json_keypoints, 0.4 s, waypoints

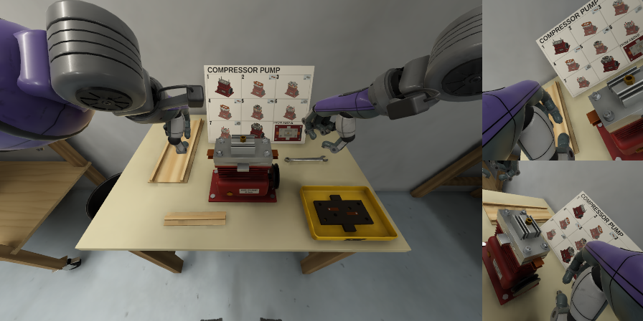R 452 -174 233, 0 0 -100, 87 50 0, 9, tips 17 30 106, 18 64 108, 7 43 74, -10 40 65. L 457 125 228, 0 -1 -100, -100 -8 0, 9, tips 17 -30 106, 18 -64 108, 6 -44 74, -10 -40 66. Base. Head 0 48. Camera 181 0 476, 67 0 -74, 0 -100 0
{"right": {"points": [451.6, -174.1, 352.7, 439.2, -181.6, 232.7, 464.0, -167.3, 232.7], "thumb": [17.5, 30.1, 106.4], "index": [17.9, 64.2, 107.8], "middle": [6.5, 43.2, 74.0], "ring": [-9.9, 40.0, 65.5]}, "left": {"points": [457.1, 126.1, 347.9, 442.7, 123.9, 228.0, 471.2, 126.3, 227.9], "thumb": [17.3, -30.2, 106.3], "index": [17.6, -64.0, 107.8], "middle": [6.3, -43.5, 74.4], "ring": [-9.8, -40.4, 66.1]}, "base": [0.0, 0.0, 0.000], "head": [-0.001, 0.836]}

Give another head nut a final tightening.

{"right": {"points": [451.7, -174.3, 352.7, 439.3, -181.7, 232.7, 464.1, -167.4, 232.7], "thumb": [16.7, 29.4, 106.1], "index": [17.4, 64.7, 108.0], "middle": [6.5, 44.0, 73.5], "ring": [-9.9, 40.0, 65.6]}, "left": {"points": [461.3, 90.2, 344.2, 449.7, 81.7, 224.3, 472.9, 98.1, 224.2], "thumb": [17.2, -30.1, 106.3], "index": [17.8, -63.8, 107.2], "middle": [6.3, -43.5, 74.5], "ring": [-9.8, -40.4, 65.4]}, "base": [0.4, 0.0, 0.000], "head": [0.001, 0.833]}
